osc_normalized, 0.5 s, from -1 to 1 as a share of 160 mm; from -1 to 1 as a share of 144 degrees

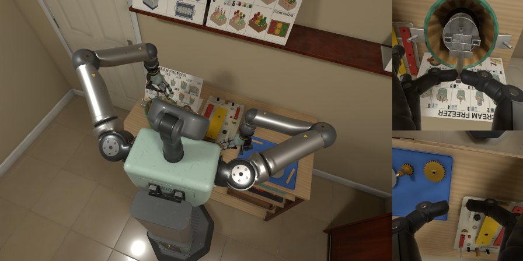R 376 -264 221, -1 0 -100, -9 100 0, 22, tips 0 -20 128, 23 103 129, 0 19 130, -23 102 130. L 559 269 357, 0 -5 -100, 13 99 -5, 1, tips 0 12 129, 23 -78 145, 0 -7 131, -23 -78 145. Base. Camera -242 -132 1327, 52 10 -85, 24 -97 3

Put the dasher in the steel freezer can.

[0.000, -0.004, -0.001, 0.000, 0.000, 0.000, 0.66, 0.000, 0.000, 0.000, 0.000, 0.000, 0.000, 0.000, 0.000, 0.000, 0.000, 0.000, 0.000, -0.016, -0.019, -0.126, -0.005, -0.015, 0.005, 1.00, 0.000, 0.000, 0.000, 0.000, 0.000, 0.000, 0.000, 0.000, 0.000, 0.000, 0.000, 0.000, 0.000, 0.000, 0.000]
